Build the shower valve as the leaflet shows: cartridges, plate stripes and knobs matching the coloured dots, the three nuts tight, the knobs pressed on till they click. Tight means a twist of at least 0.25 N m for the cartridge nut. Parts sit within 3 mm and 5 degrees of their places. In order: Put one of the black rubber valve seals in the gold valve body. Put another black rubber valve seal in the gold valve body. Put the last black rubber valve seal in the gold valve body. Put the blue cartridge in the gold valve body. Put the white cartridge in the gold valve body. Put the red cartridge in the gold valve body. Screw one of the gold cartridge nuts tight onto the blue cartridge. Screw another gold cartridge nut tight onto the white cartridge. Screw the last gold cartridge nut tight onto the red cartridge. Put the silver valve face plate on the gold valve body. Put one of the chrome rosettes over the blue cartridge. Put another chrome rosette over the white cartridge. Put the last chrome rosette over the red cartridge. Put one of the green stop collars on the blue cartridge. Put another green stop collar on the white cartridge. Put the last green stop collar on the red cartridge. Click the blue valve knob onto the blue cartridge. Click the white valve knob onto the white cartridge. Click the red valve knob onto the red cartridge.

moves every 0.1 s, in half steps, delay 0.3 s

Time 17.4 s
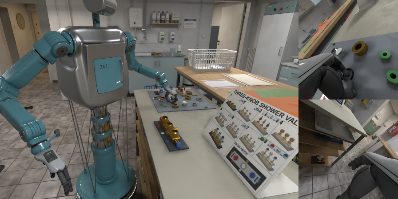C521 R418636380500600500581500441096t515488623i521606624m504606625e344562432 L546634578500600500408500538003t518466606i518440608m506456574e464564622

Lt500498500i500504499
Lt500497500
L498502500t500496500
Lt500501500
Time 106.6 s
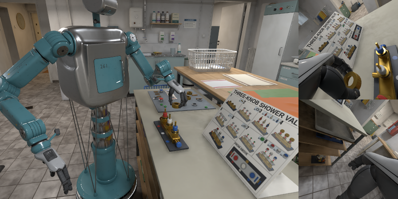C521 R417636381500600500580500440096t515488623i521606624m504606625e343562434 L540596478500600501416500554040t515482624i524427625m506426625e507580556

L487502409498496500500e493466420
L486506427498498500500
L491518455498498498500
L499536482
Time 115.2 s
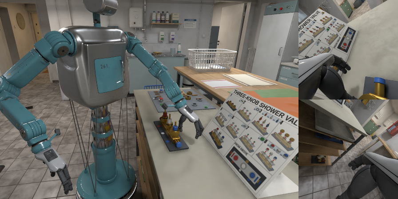C521 R418636381500600500580500440096t515488623i521606624m504606625e343562434 L551617438500600501413499549067t504492623i523411626m507410625e515556522

L456508525t508515501
L467510543t505523500
L482512554t497526500
L479508551t492525499
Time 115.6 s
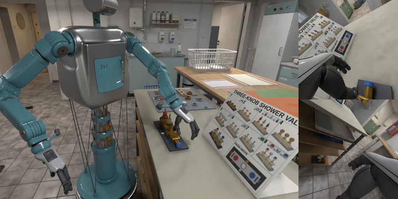C521 R418636381500600500580500440096t515488623i521606624m504606625e343562434 L543616434500600500413500549053t518478624i523411626m507410625e514554518

L464510546t486528499
L470512536t482529498
Lt490501499
Lt495490501
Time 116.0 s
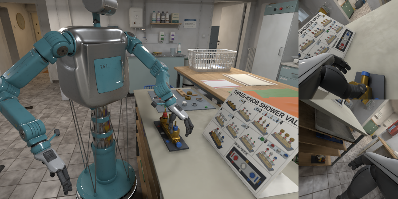C521 R418636381500600500580500440096t515488623i521606624m504606625e343562434 L538616442499600501412499548069t528495624i523410626m507410625e517557526

Lt499488502
hold
Lt501496501i500501500m500503500
Lt500495500i500503500m500505500
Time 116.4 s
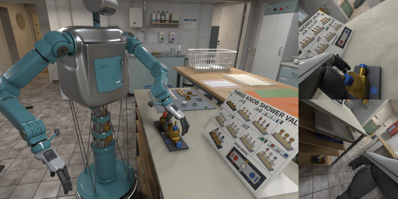C521 R418636381500600500580500440096t515488623i521606624m504606625e343562434 L535617444500600501413499549075t514501624i523410626m507410625e518560530

Lm500505500
Lt500496500i500504500m500505500
Lt500496500i500504500m500505500
Lt500496500i500504500m500505500
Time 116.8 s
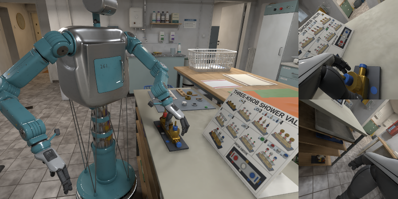C521 R417636381500600500580500440096t515488623i521606624m504606625e343562434 L535617444500600501413499549066t515494625i523412626m507414625e518559530

Lt500496500i500504500m500505500
Lt500496500i500504500m500505500
Lt500496500i500504500m500505500
Lt500496500i500505500m500505500
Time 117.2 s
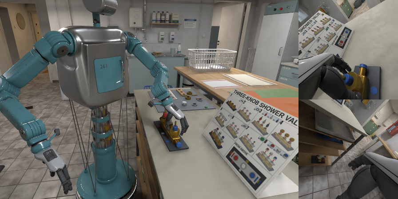C521 R417636381500600500580500440096t515488623i521606624m504606625e343562434 L535617444500600501413499549056t515489624i523417626m506420625e518559530

Lt500496500i500505500m500505500
Lt500496500i500506500m500502500
Lt500501500i500506500m500500499
Li500503500
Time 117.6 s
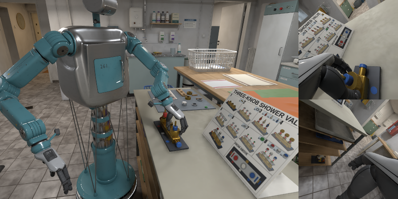C521 R417636381500600500580500440096t515488623i521606624m504606625e343562434 L535617444500600501413499549046t515485624i523423626m506426626e518559530

Lt501485498i500507499m500508498
L498500500t502469493i499514496m499515496
L498500500500502500500t503459486i498521493m499520493
L498500500500512500500t503464489i498519495m499518494
L498498498500522500500t502472492i498515496m500514495
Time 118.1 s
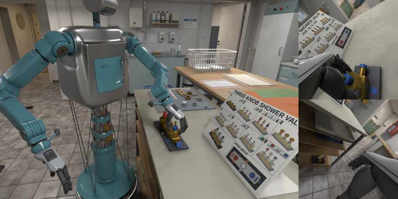C521 R417636381500600500580500440096t515488623i521606624m504606625e343562434 L535617444500600501413499549042t515484624i524427626m506427625e518559530

L498498498500528500500t502472492
L498498498498530500500t500468490i497517495m501516494e517490517
L498498498498530500500t499464488i497520495m501518494
L497498496498530500500t497463487i498521494m500518493
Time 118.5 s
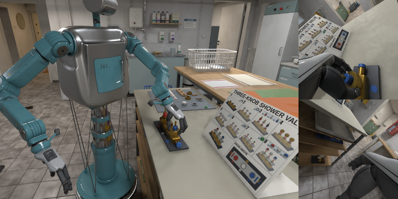C521 R418636381500600500580500440096t515488623i521606624m504606625e343562434 L535617445500600501418499557039t518482624i524427625m505428625e519559531

L495498497500524500500
L500500500500496500500t493463487
hold
Lt491463487
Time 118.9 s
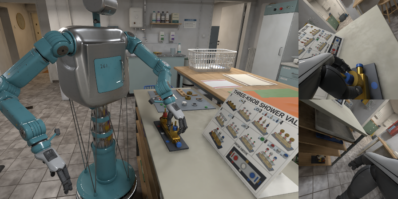C521 R418636381500600500580500440096t515488623i521606624m504606625e343562434 L536617445500600501431500572038t523481624i523427625m504430625e522558535

hold
hold
Lt497472492i498516496m501513495
L500498500t497490498i499505499m501505499
Lt500501500i500499500m500499500
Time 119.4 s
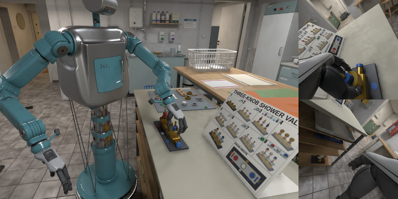C521 R417636381500600500580500440096t515488623i521606624m504606625e343562434 L536617445500600501427500569038t522481624i524427625m504430624e522558534

Lt499501500i500499500m500499500
Lt499501500i500498500m500498500
Lt499501500i500498500m500498500
Lt498505500i500495500m500494500
Lt495509500i500492500m501488500
Lt495506500i500494500m502491500
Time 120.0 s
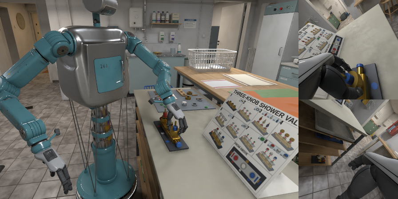C521 R417636381500600500580500440096t515488623i521606624m504606625e343562434 L536617445500600501428500569043t522484624i524425625m504427625e522558535

Lt496502500m502496500
hold
Lt498499500m501500500
L500496500
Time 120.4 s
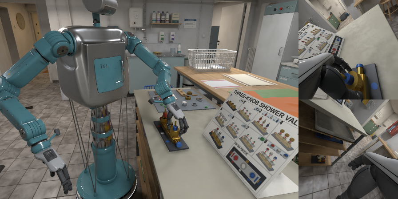C521 R417636381500600500580500440096t515488623i521606624m504606625e343562434 L536616445500600501428500569059t518491624i524417625m505417625e522558535

L500480500
L500460500
L500440500
L500430500
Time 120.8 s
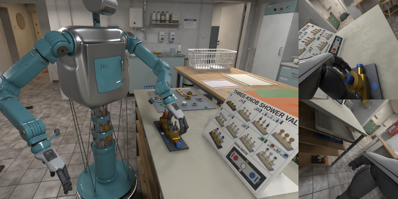C521 R417636381500600500580500440096t515488623i521606624m504606625e343562434 L536616445500600501428500569058t515490624i524417625m506417625e522558535

L500440500
L500460500e512478498
L500480500
hold
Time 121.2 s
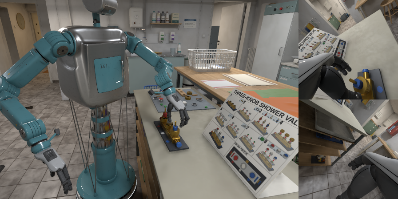C521 R417636381500600500580500440096t515488623i521606624m504606625e343562434 L536603445500600500428500569058t515490624i524417625m506417625e525554535

hold
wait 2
L500500498
L502502498
hold
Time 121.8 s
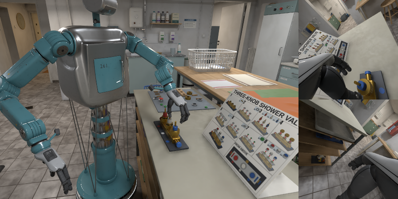C521 R417636381500600500580500440096t515488623i521606624m504606625e343562434 L536599445500600501428500569058t515490624i524417625m506417625e526551535

L500500500
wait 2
Le494514501
L500500498e478536500
Le465550498
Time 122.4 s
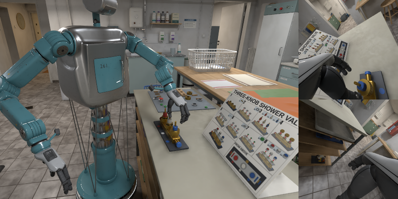C521 R417636381500600500580500440096t515488623i521606624m504606625e343562434 L536600445500600501428500569058t515490624i524417625m506417625e526551535

Le459552498
Le454552494
Le449548491
Le447544488
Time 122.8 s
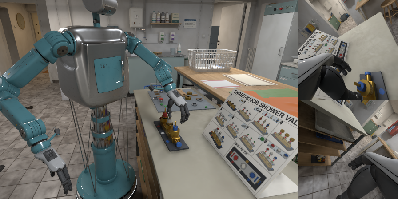C521 R417636381500600500580500440096t515488623i521606624m504606625e343562434 L536599444500600500428500569058t515490624i524417625m506417625e522557535

Le444540486
Le442536483
Le452526485
hold
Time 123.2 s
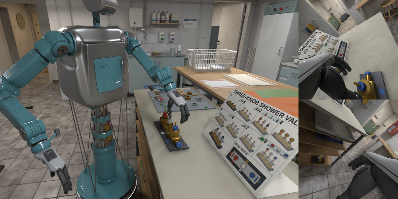C521 R417636381500600500580500440096t515488623i521606624m504606625e343562434 L536599444500600500428499569058t515490624i524417625m506417625e512567533

L500500500
hold
hold
L500490500t500502500i500498500m500498500
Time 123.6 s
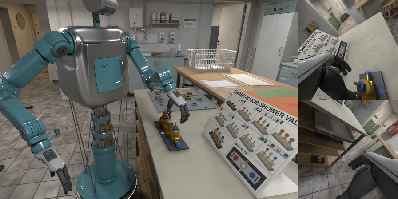C521 R417636381500600500580500440096t515488623i521606624m504606625e343562434 L536600444500600501428500569058t515490624i524417625m506417625e503573529

L501484504e515492505
L505484517e526492519
L513490534e531498537
L519496559e529508558
L526500583
